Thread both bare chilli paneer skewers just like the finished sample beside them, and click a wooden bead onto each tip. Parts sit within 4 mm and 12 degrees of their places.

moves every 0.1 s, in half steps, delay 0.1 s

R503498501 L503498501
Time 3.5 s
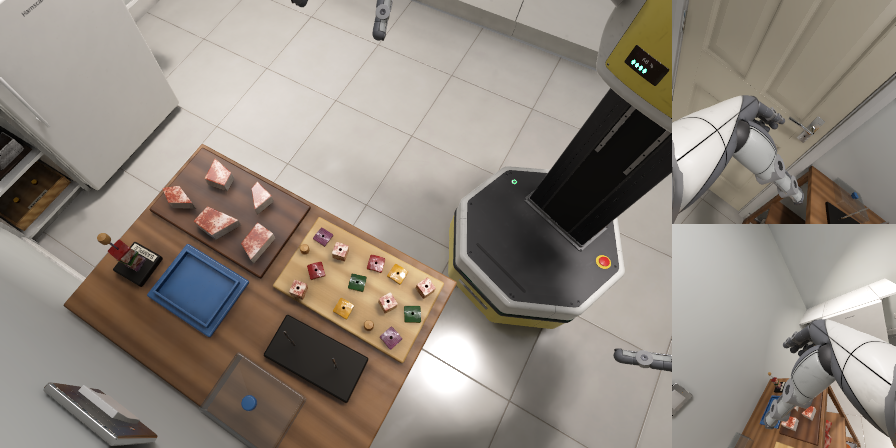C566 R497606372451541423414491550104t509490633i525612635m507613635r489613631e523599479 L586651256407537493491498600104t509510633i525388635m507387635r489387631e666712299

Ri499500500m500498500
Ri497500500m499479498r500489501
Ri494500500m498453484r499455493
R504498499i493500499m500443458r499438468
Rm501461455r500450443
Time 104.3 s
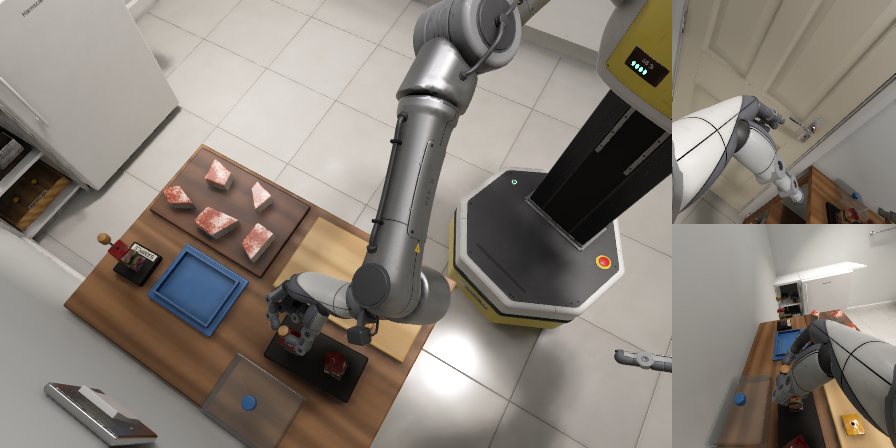C566 R472677282448571452432500574007t517535622i518567624m507548570r489545562e537609363 L586651255407537493491498600104t509510633i525388635m507387635r489387631e666712298

Rt500497500i500504500
hold
Rm500499502r500499502
R500496504t500499500m500499506r500499505
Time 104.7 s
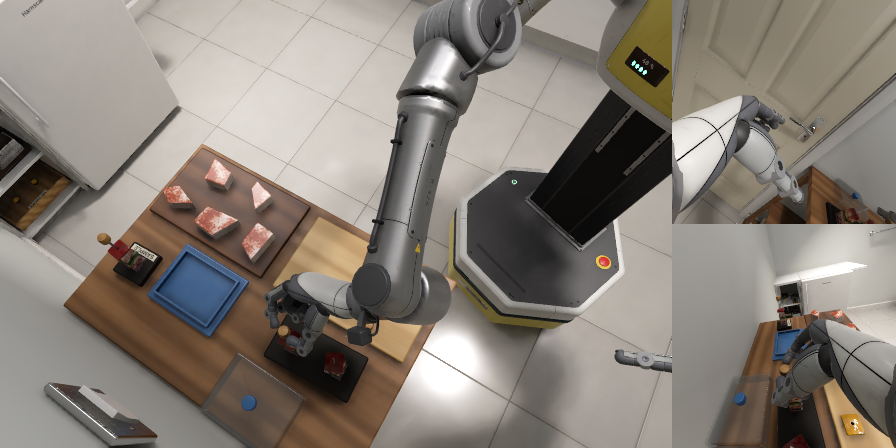C566 R473677282448571452432500574011t517532622i518571624m507548570r489545562e537609363 L586651255407537493491498600104t509510633i525388635m507387635r489387631e666712298

R500490504t500499500m500500506r500499506
R501484504m499500506r501499506
R500478506m499500504
R497478510m500500503r500500502
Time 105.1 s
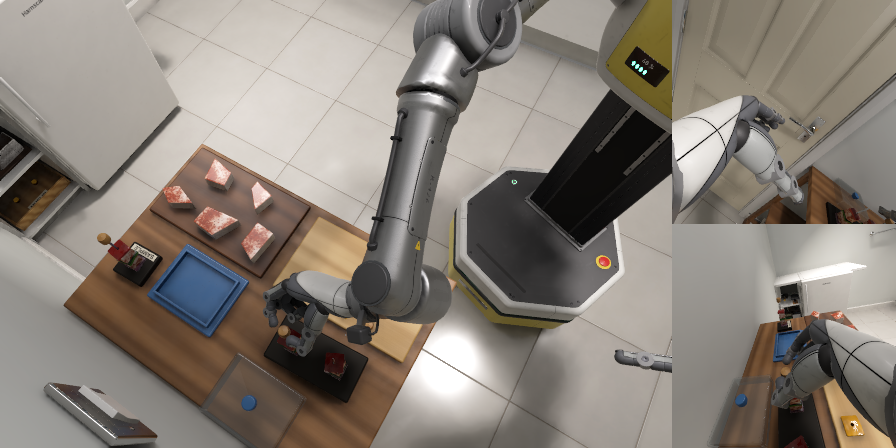C566 R472675282448571452432500574012t517531622i518571624m507547578r489544569e537608364 L586651255407537493491498600104t509510633i525388635m507387635r489387631e666712298

R499486509i499500500m500500502r500500501
R500494504r500500501
hold
Rt500501500i500498500
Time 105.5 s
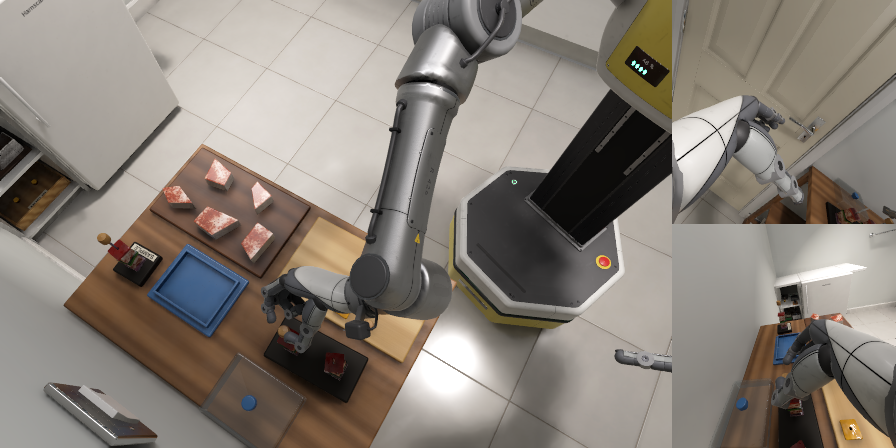C566 R472672283448571452432500574012t517531622i518571624m507547580r489543571e537606365 L586651255407537493491498600104t509510633i525388635m507387635r489387631e666712298

Rt501504500i501495500
Ri501495500
Rt501504501i501494500
Rt500504501i500494500
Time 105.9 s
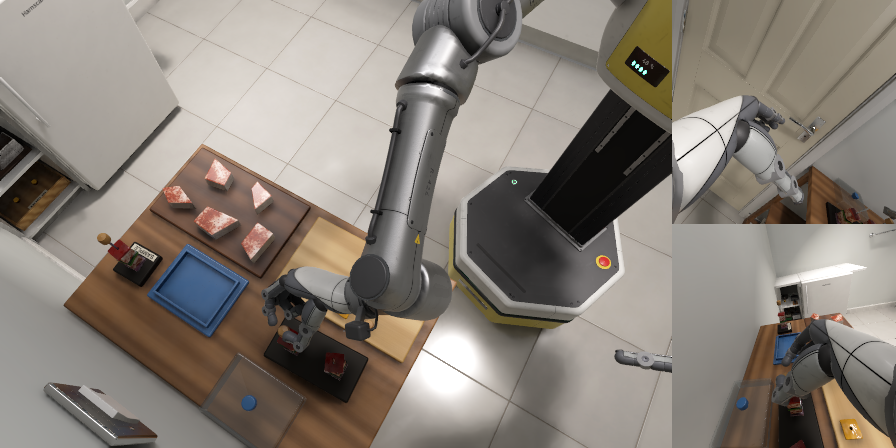C566 R472672283448571452432500574006t517535622i519567624m507547580r489543571e537606365 L586651255407537493491498600104t509510633i525388635m507387635r489387631e666712298

Rt501505500i500494500
Rt501506500i500494500
Rt501506500i501494500
Rt501505500i501494499
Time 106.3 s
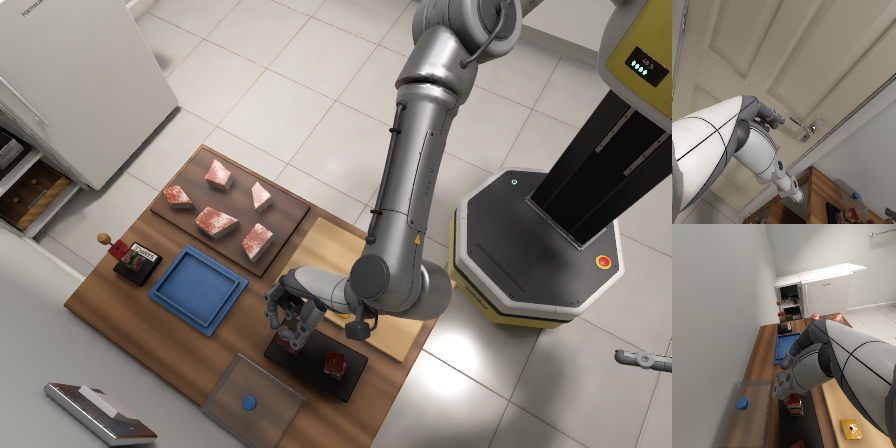C566 R472672283448571452432500574000t518541623i519560625m507547580r489543571e537606365 L586651255407537493491498600104t509510633i525388635m507387635r489387631e666712298

Rt501504499i501496498
Rt501513495i502488493m500500498r500500498
R500502504t501508497i501492496m500500496r500500497
R500508504t500503499i500497499r500500497
